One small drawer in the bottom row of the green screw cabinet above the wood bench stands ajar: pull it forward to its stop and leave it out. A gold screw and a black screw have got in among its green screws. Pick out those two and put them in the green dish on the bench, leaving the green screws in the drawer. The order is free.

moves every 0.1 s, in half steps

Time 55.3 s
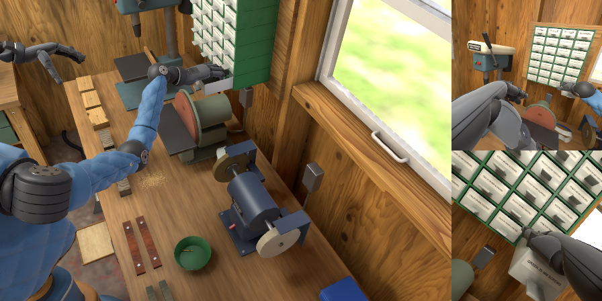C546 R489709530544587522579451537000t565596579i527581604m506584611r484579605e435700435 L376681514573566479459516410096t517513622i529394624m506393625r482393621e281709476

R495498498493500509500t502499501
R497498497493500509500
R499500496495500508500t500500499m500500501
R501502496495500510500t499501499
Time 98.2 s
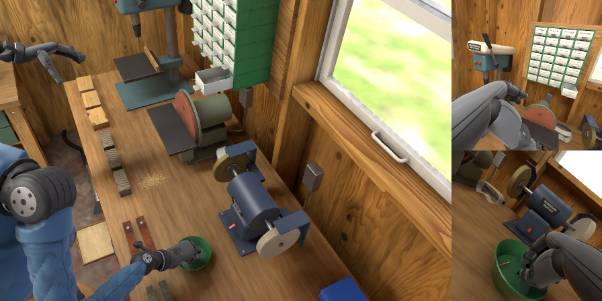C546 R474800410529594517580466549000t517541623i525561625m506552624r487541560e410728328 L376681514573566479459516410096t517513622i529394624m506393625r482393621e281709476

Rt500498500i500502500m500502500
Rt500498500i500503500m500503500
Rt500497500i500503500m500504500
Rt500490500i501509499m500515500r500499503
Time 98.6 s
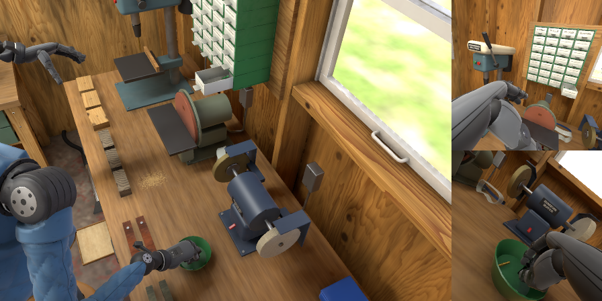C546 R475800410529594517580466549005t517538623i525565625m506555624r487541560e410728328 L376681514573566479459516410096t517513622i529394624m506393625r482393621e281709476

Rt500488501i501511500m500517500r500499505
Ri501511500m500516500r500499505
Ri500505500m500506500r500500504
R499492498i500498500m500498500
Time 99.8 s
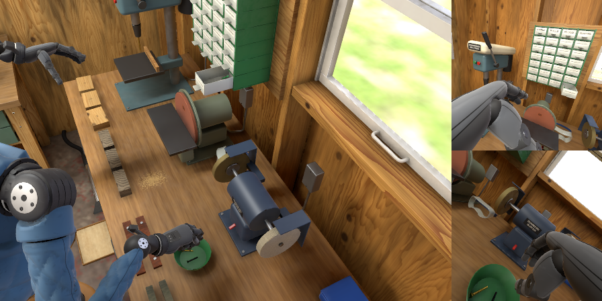C546 R474773410529594518580465549040t517519623i526575624m506575624r487540567e418718317 L376682514573566479459516410096t517513622i529394624m506393625r482393621e281709476

R499414498500500500500t500482500i502517500m500518500e530472478
R497432499t500481500i502517500m500518500e525478487
R497454499t500482500i502518500m500518500e516486492
R500474500t501484499i501514500m500518500
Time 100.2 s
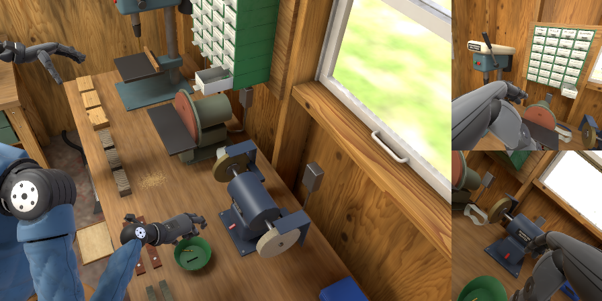C546 R474760410529594518580466549085t516496623i528598625m506598625r487540567e424713313 L376681514573566479459516410096t517513622i529394624m506393625r482393621e281709476

R499488498t500488498
Ri501505499
Rt500497499
hold
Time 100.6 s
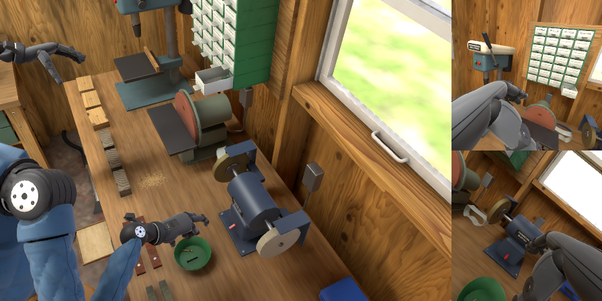C546 R474760410529594518580466549096t517488622i529605624m506607625r487540567e424712313 L376682514573566479459516410096t517513622i529394623m506393625r482393621e281709476

hold
hold
hold
hold
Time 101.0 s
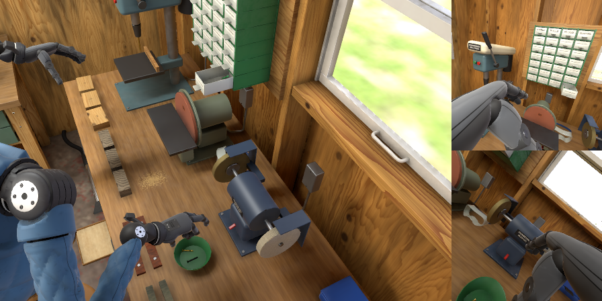C546 R474760410529594518580466549096t517487622i529606624m506607624r487540567e424712313 L376681514573566479459516410096t517513622i529394624m506393625r482393621e281709476

hold
hold
hold
hold
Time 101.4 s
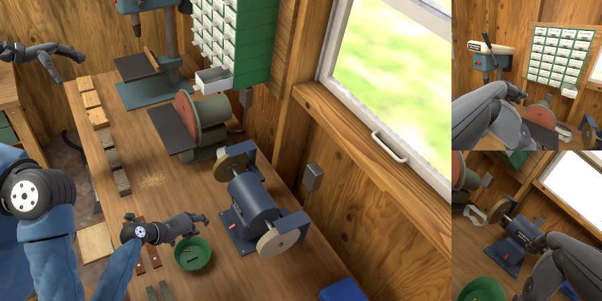C546 R474760410529594518580466549096t517487622i529606624m506607624r487540567e424712313 L376681514573566479459516410096t517513622i529394624m506393625r482393621e281709476

hold
hold
hold
hold
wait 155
done
